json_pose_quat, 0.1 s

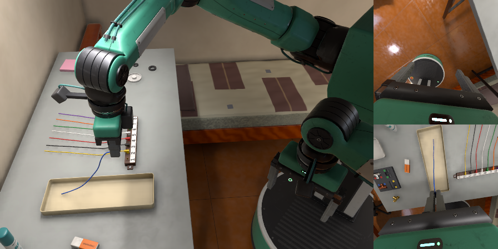R 673 -426 187, 3 -3 -100, -71 -70 0, 4. L 496 -66 150, 0 0 -100, 0 -100 0, 110. Camera 926 -7 702, -56 -47 -69, -65 76 1
{"right": {"position": [0.673, -0.426, 0.187], "rotation": [0.010, 0.923, -0.384, 0.019], "gripper": 0.004}, "left": {"position": [0.496, -0.066, 0.150], "rotation": [0.001, -1.000, 0.000, 0.001], "gripper": 0.110}}

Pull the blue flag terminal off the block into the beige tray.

{"right": {"position": [0.654, -0.394, 0.144], "rotation": [0.004, 0.923, -0.385, 0.006], "gripper": 0.000}, "left": {"rotation": [0.001, -1.000, 0.000, 0.000]}}
